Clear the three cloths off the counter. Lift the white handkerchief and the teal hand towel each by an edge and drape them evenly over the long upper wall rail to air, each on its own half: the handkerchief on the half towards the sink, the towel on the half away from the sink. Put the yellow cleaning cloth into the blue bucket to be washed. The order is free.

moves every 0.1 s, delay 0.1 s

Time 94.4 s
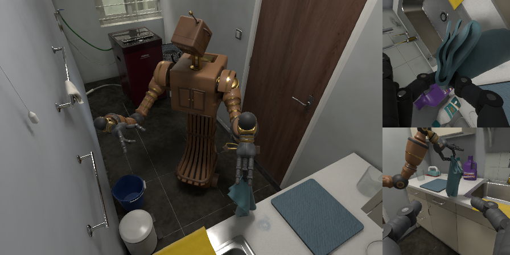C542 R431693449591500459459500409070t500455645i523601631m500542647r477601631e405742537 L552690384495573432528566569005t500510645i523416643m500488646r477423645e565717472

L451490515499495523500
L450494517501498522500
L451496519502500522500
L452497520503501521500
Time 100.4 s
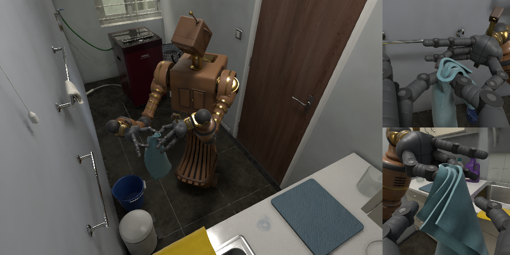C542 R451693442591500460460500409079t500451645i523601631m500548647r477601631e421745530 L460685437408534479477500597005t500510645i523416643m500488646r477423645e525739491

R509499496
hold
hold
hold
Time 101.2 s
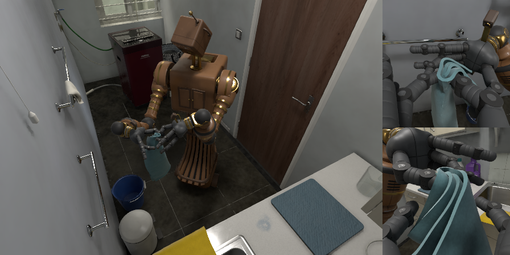C542 R456693439591500459459500409080t500451645i523601631m500548647r477601631e426744528 L459685437408534479477500597005t500510645i523416643m500488646r477423645e525739491

hold
hold
R500500499t500503500i500502498m500498500r500502498
Rt500505500m500496500
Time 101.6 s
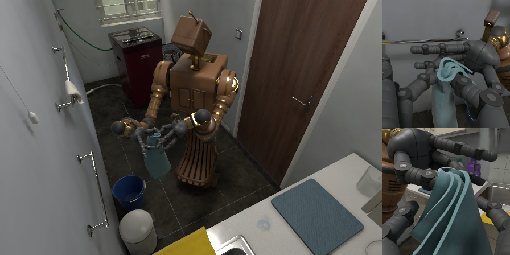C542 R457693440591500459459500409080t500451645i523601631m500548647r477601631e426745528 L459685437408534479477500597005t500510645i523416643m500488646r477423645e525739491

R499499498
R499499497i500502498m500496500r500502498
R499499498m500495500
R499499499
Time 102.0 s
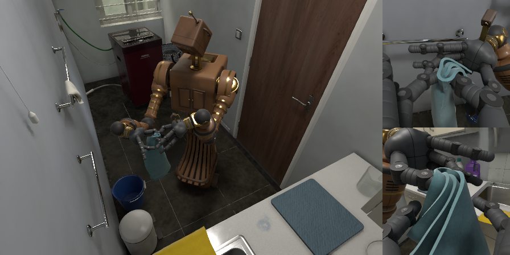C542 R456693439591500459459500409071t500455645i523600631m500544647r477600631e425744528 L459685438408534479477500597005t500510645i523416643m500488646r477423645e525739491

R500500498t500497500m500495500
Rm500495500
Rm500495500
Rm500495500
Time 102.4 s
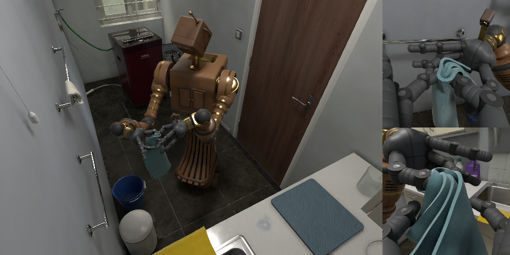C542 R456693438591500459459500409067t500453645i523600631m500538647r477600631e425743527 L459685437408534479477500597005t500510645i523416643m500488646r477423645e525739491

Rm500495500
Rm500495500
Rm500495500 L499500501
Rm500494500
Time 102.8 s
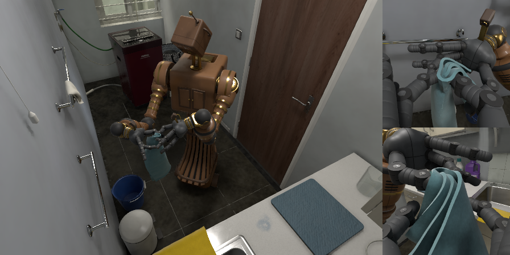C542 R456693438591500459459500409063t500453645i523600631m500533647r477600631e425743527 L460685437409534478477500597005t500510645i523416643m500488646r477423645e525739491

Rm500494500
Rm500494500
Rm500494500
Rm500494500
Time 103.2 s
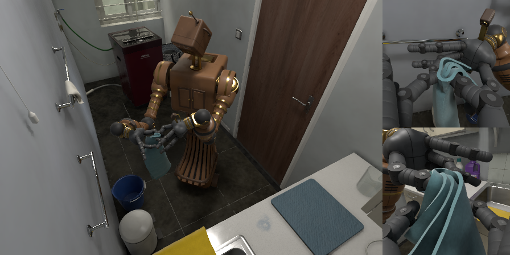C542 R456693438591500459459500409056t500453645i523600631m500526647r477600631e425743527 L459685437408534479477500597005t500510645i523416643m500488646r477423645e525739491

Rm500494500
Rm500494500
Rm500494500
Rm500494500
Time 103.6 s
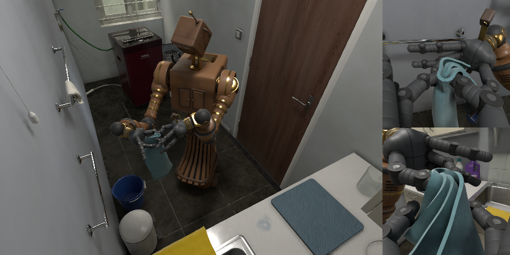C542 R456693438591500459459500409050t500453645i523600631m500520647r477600631e425743527 L459685437408534479477500597005t500510645i523416643m500488646r477423645e525739491

Rm500494500
Rm500494500
Rm500493499
Rm500493499
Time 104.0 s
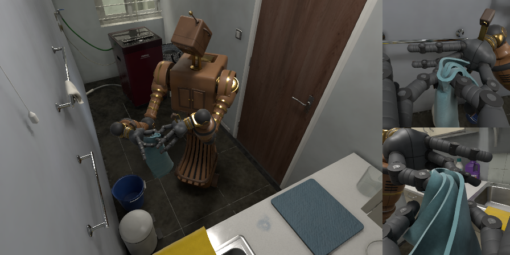C542 R456693438591500459459500409044t500453645i523600631m500514647r477600631e425743527 L459685437408534479477500597005t500510645i523416643m500488646r477423645e525739491

Rm500493500
Rm500494500
Rm500494500
Rm500493499
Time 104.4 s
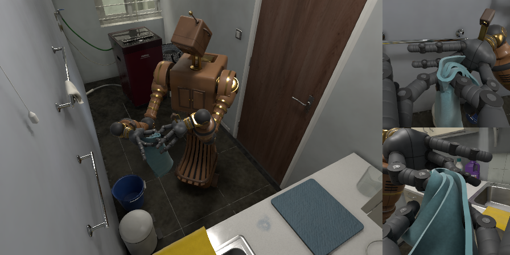C542 R456693438591500459459500409037t500452645i523600631m500507647r477600631e425743527 L459685437408534479477500597005t500510645i523416643m500488646r477423645e525739491

Rt500502500m500496498
Rt500512499i500500499m500484491r500500499
Rt500521497i500497502m500474483r500497502 L499499500
Rt500525496i500494504m500471480r500494504
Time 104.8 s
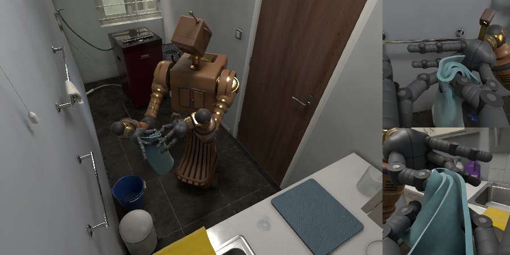C542 R456693438591500460460500409023t500458645i523599633m500498644r477599633e426743527 L460685438408534478477500597005t500510645i523416643m500488646r477423645e525739492

Rt500521495i500495504m500476485r500495504
Rt500518496i500497502m500480488r500497502
Ri500498501r500498501
Rt500518495
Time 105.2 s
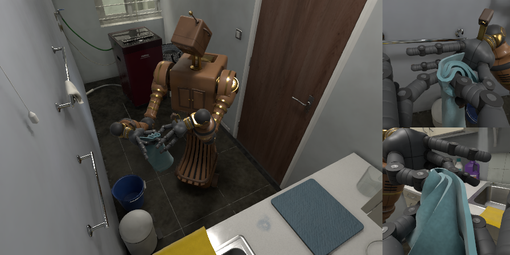C542 R455693438591500459459500409006t500467644i523590639m500490640r477590639e425743527 L459685438408534479478500597005t500510645i523416643m500488646r477423645e525739491

Rt500519495
Ri500503498r500503498
hold
hold
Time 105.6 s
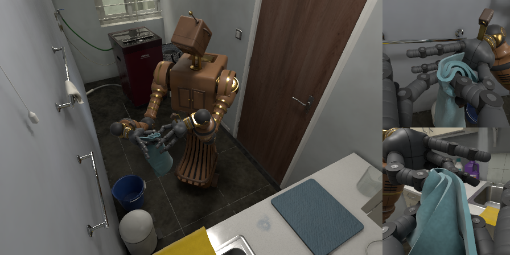C542 R455693438591500459459500409005t500467644i523585642m500490640r477585642e425743527 L459685438408534479478500597005t500510645i523416643m500488646r477423645e525739491

Ri500503498r500503498
hold
hold
hold
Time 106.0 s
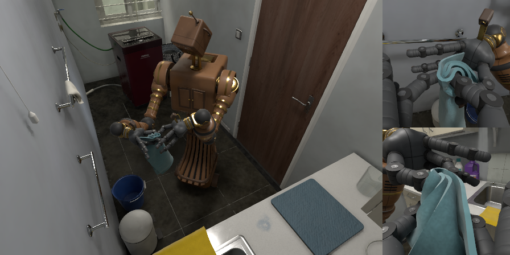C542 R455693438591500459459500409005t500467644i523586642m500490641r477586642e425743527 L459685438408534479478500597005t500510645i523416643m500488646r477423645e525739491

hold
hold
hold
hold
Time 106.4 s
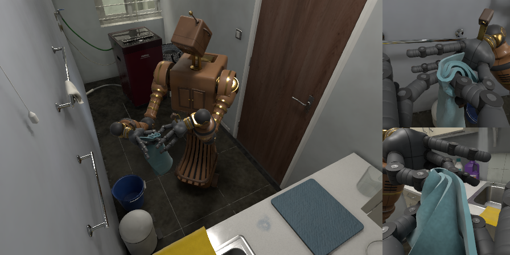C542 R455693438591500459459500409005t500467644i523586642m500490641r477586642e425743527 L459685438408534479478500597005t500510645i523416643m500488646r477423645e525739491

hold
hold
hold
hold
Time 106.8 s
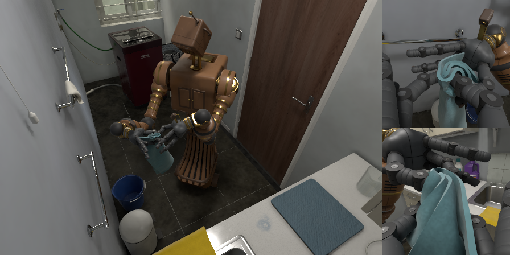C542 R455693438591500459459500409005t500467644i523586642m500490641r477586642e425743527 L459685438408534479478500597005t500510645i523416643m500488646r477423645e525739491

hold
hold
hold
hold
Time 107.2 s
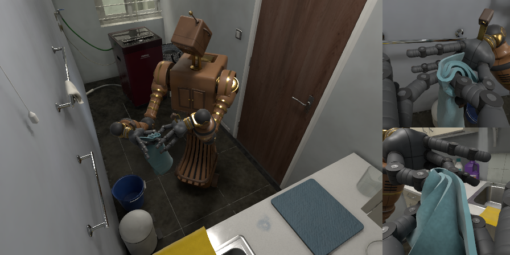C542 R455693438591500459459500409005t500467644i523586642m500490641r477586642e425743527 L459685438408534479478500597005t500510645i523416643m500488646r477423645e525739491

hold
hold
hold
hold
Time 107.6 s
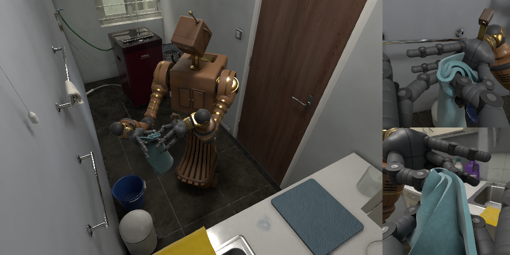C542 R455693438591500459459500409005t500467644i523586642m500490641r477586642e425743527 L459685438408534479478500597005t500510645i523416643m500488646r477423645e525739491

hold
hold
hold
hold
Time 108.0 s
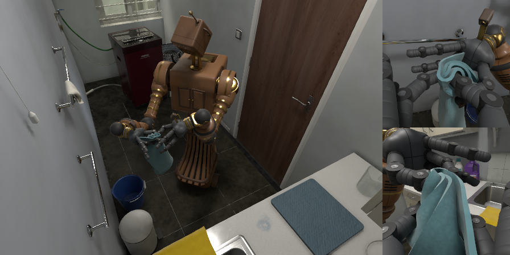C542 R455693438591500459459500409005t500467644i523586642m500490641r477586642e425743527 L459685438408534479478500597005t500510645i523416643m500488646r477423645e525739491

hold
hold
R502499503 L501499501
R502499502
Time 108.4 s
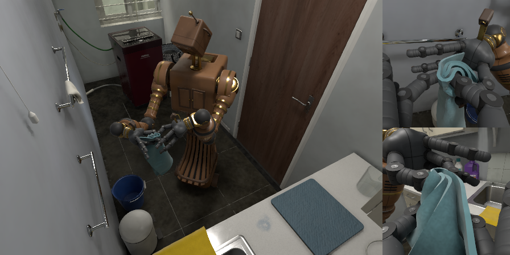C542 R455693438591500459459500409005t500467644i523586642m500490641r477586642e425743528 L459685438408534479478500597005t500510645i523416643m500488646r477423645e525739491

R502500500
L501500498
hold
hold
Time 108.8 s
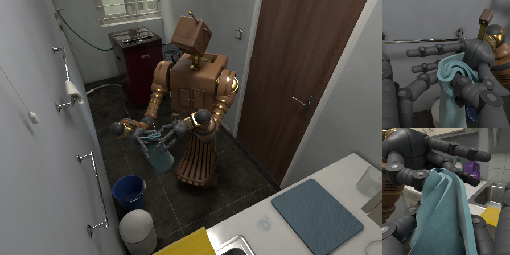C542 R456693437591500459459500409005t500467644i523586642m500490641r477586642e425743527 L459685437408534479477500597005t500510645i523416643m500488646r477423645e525739491

hold
hold
L499499500
hold
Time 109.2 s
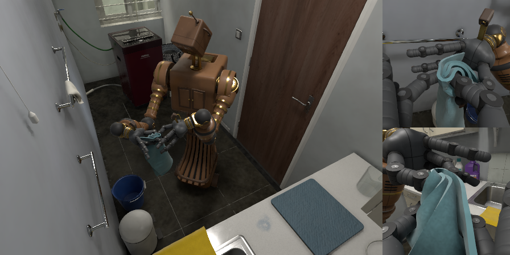C542 R456693438591500459459500409005t500467644i523586642m500490641r477586642e425743527 L460685437408534479477500597005t500510645i523416643m500488646r477423645e525739491

hold
hold
hold
hold
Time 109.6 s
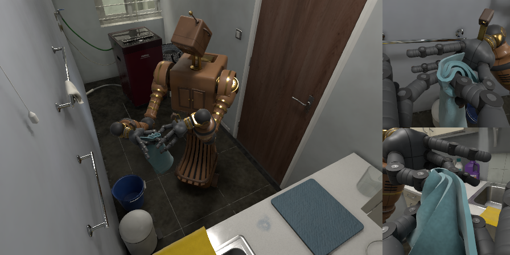C542 R456693438591500459459500409005t500467644i523586642m500490641r477586642e425743527 L459685438408534479477500597005t500510645i523416643m500488646r477423645e525739491

hold
hold
hold
Lm500531482r500499500
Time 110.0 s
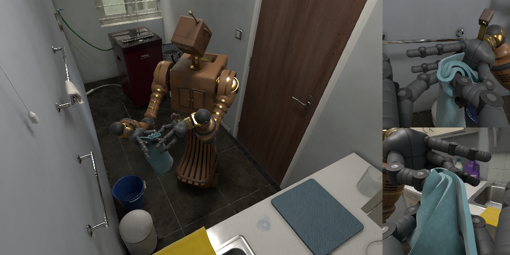C542 R456693438591500459459500409005t500467644i523586642m500490641r477586642e425743527 L459685438408534479477500597005t500510645i523416643m500488646r477423645e525739491

Lt500490494m500519490r500493497
Lt500512500i500490494m500494499r500484491
Lt500523501i500485489m500475501r500482489
Lt500529500m500471500r500486491
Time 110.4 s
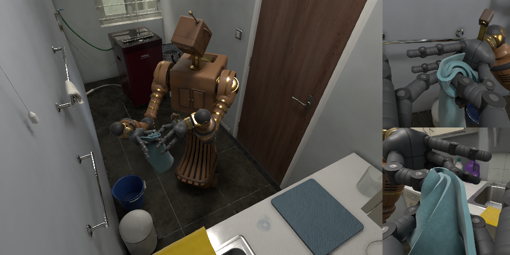C542 R456693438591500459459500409005t500467644i523586642m500490640r477586642e425743527 L459684437408534479477500597012t500515644i523413641m500486646r477413640e525739491

Lt500528499m500475500r500488491
Lt500515499i500494495m500489499
Li500495496m500498500
R500499500 L500500501r500498498
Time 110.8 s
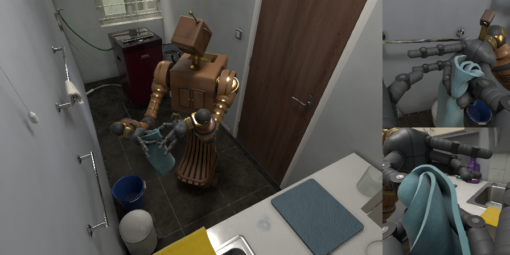C542 R456693438591500460460500409005t500467644i523586642m500490640r477586642e426743527 L460684438409534478477500597064t500541645i523404635m500459646r477399630e525739491

R499500499 L498500500
L500498500i500496496
L511492503i500496497r500498498
R499499501 L524484507500500501500
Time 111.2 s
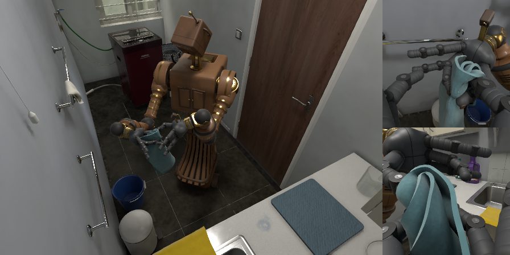C542 R456693438591500459459500409005t500467644i523586642m500490640r477586642e425743527 L460684437408534479477500597063t500541644i523400632m500461646r477399631e525738491

R496497500500502500500 L537476509499500500500t500500501
R490495499501505500500 L542473508497500498500
R480491501501509500500 L530481495489500492500
R470485503501513500500 L514492480482501487500t500499500
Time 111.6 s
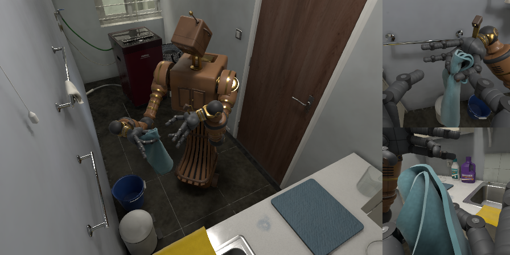C542 R452692437589500454454501411005t500467644i523586642m500490641r477586642e424743528 L476674440409535476477505597063t500542645i523398629m500461646r477399631e537735483

R459477507500517500500m500481486 L506502472480501484500
R453470510499521500500 L505508470480501483500
R454465514498523500500 L507510471480502482500
R458465513498523500500 L510512471481502481500
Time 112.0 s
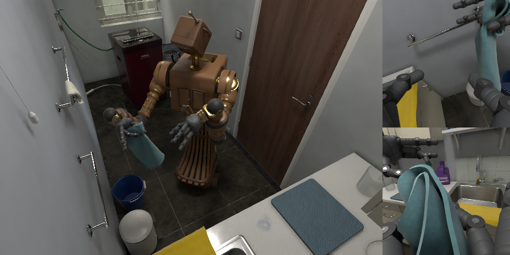C542 R433681440572500431431500428005t500467644i523586642m500490641r477586642e412744534 L479676427419548466485539591063t500541645i523397629m500461647r477399631e538727479

R466474502502523501500 L512513471483503481500
R472482491505523501500 L512515472484504480500
R480476487505521502500 L512515472485505479500
R488464489503520504500 L512515474487506479500
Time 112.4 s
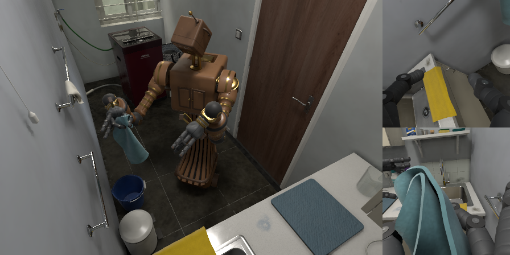C542 R417670439544505410410501456005t500468644i523586642m500491642r477586642e403740537 L484683414433560456506563578063t500541645i523397629m500461646r477399631e536724478

R491452495502520504500 L512514477488507479500
R491445500500520503500 L513513478488509478500
R491442506499520503500m500479484 L514512479489510477500
R491442512498519502500 L514510480490510477500
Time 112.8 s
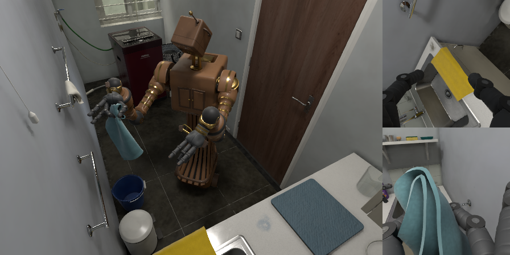C542 R412648438515507401401497484005t500469644i523586642m500491642r477586642e409727524 L490689403450572452538568562063t500541645i523397629m500461647r477399631e535719477

R491443517497518501500 L513507479491511478500
R491445522496518500500 L513504478491512478500
R490447526495518500500 L513500477489512478500
R489449531495517500500 L512496476488512479500
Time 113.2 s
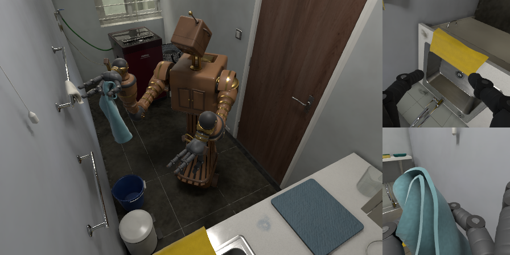C542 R406624445488502401401496512005t500469644i523586642m500492643r477586642e415709515 L497693392467579449569557544063t500541645i523397629m500461647r477399631e534713475

R487451534494517499500 L510494472488512479500
R483455534493517499500 L508493469488512479500
R480459535493517500500 L505492468487512480500
R480464534494516500500 L505492471488512481500
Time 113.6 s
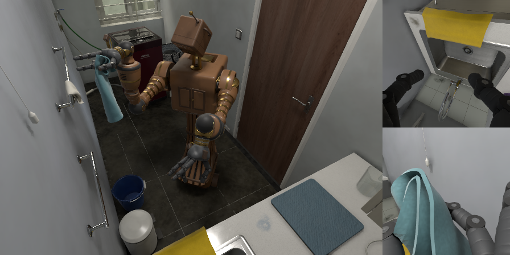C542 R399602461463492407407499537005t500469644i523586642m500492643r477586642e419694511 L502690379482578440591537520063t500541645i523397629m500461647r477399631e533705474

R488477523497510500500 L504494484492507488500
L502496496
R501499501 L502499500
hold
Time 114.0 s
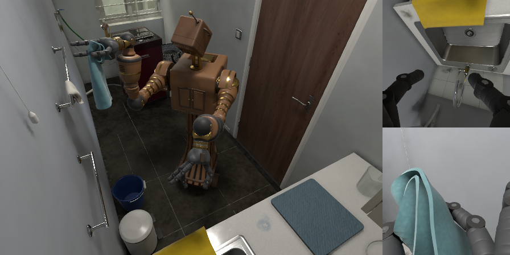C542 R394594469452489413412501548005t500470643i523586642m500492643r477586642e419686511 L503688373487574434597524508063t500541645i523397629m500461647r477399631e532701473

hold
R501499500499500500500 L500499501
R498496505499502500500 L501497499499501498500
R487484520498509501500 L503494488495506490500
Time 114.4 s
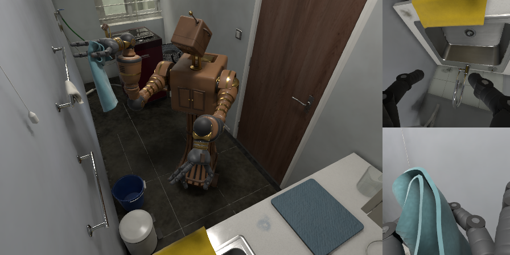C542 R394594469452488413412501548005t500470643i523586642m500492643r477586642e419686511 L503688373487574434597524508063t500541645i523397629m500461646r477399631e532701473

R476472535497515502500 L505491478491509484500
R471469542498517502500 L505490480491509485500
R469471544499517501500 L503492487493507488500
R469475544500517500500 L502495494
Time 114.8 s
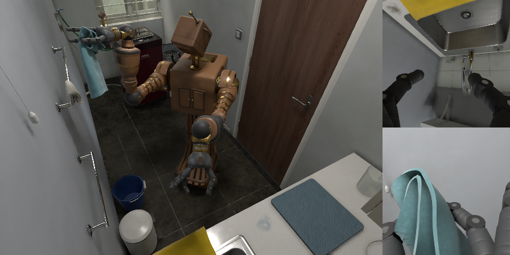C542 R383583484435485426425501566005t500470643i523586642m500493643r477586642e416678513 L505685365494568427600504495063t500541645i523397629m500461647r477399631e532696473

R468478545500518500500m500477482
R468481545501518500500
R467485545501517499500t500516496
R464490545501517497500
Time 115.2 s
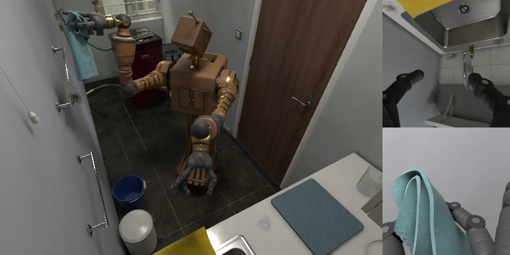C542 R368574504418486445445500583005t500470643i523586642m500493644r477586642e411667518 L505685364495567426600501493063t500541645i523397629m500461647r477399631e532695473

R461495544502517496500 L500499501500500499500
R458501542502517496500
R457505539500516496500 L499499500500500500500
R458505540498515497500 L499500500
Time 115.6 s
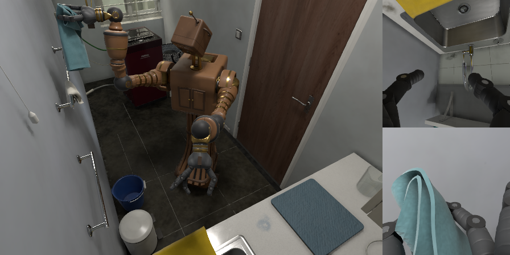C542 R350573524406492468468500595005t500471643i523586642m500493644r477586642e402662525 L505684364495567426600500493063t500541645i523397629m500461647r477399631e532695473

R460503543497515499500
R462501546496515501500
R465499548496515502500 L501499501
R468498550496515503500
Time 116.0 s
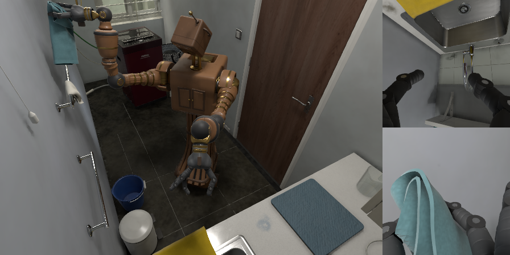C542 R332574544401492490490505599005t500471643i523586642m500493644r477586642e390663535 L505685364495567426600500493063t500541645i523397629m500461646r477399631e532695473

R470498550495514504500
R472498551495514505500
R473497553496515505500
R473496553496514507500
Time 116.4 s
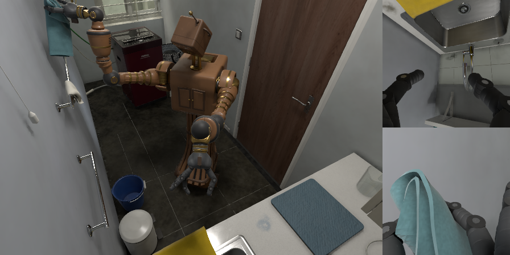C542 R318573567402486513511512599005t500471643i523586642m500494644r477586642e379666546 L505685364495567426600500493063t500541645i523397629m500461646r477399631e532695473

R470496549495513509500
R460498538495510511500
R453501523495506512500
R457504505495501511500
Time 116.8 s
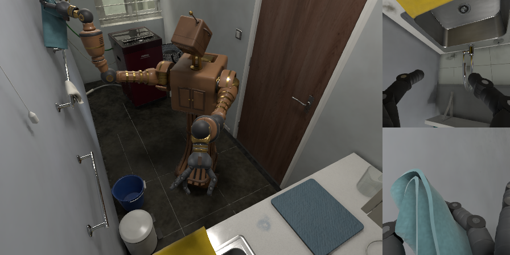C542 R302572587408474531525522594005t500472643i523586642m500494644r477586642e370671560 L505684364495567426600500493063t500541645i523397629m500461647r477399631e532695473

R467505491496498508500
R481504488498497505500
R492502491499498503500
R497500496499499501500
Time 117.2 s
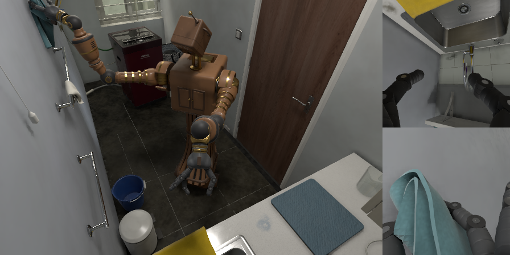C542 R289574584411466530520529594005t500472643i523586642m500494644r477586642e366676567 L505685364495567426600500493063t500541645i523397629m500461646r477399631e532695473

hold
hold
hold
hold
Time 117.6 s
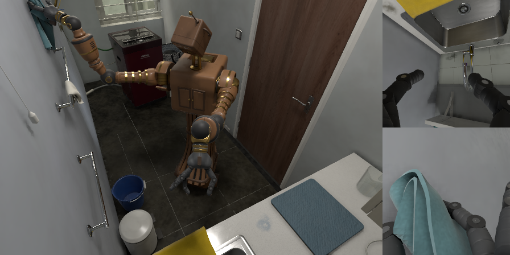C542 R288574583411466530520530593005t500472643i523586642m500494644r477586642e366676567 L505684364495567426600500493063t500541645i523397629m500461647r477399631e532695473

hold
R502499501
hold
hold
